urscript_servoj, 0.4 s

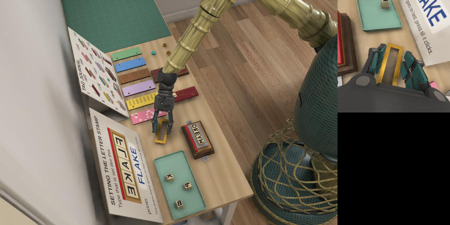R joints 132 -3 18 98 59 -35 57, 773 118 41, 7 68 -73, 100 -9 0, 49. Torso joints 509. Camera 599 847 1203, 11 -57 -81, -99 -10 -6
servoj([2.2972, -0.0470, 0.3130, 1.7097, 1.0369, -0.6041, 1.0026])
rq_move(143)
set_torso([0.509])

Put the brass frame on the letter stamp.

servoj([2.4048, -0.0460, 0.3228, 1.7582, 0.9845, -0.6663, 1.0349])
rq_move(169)
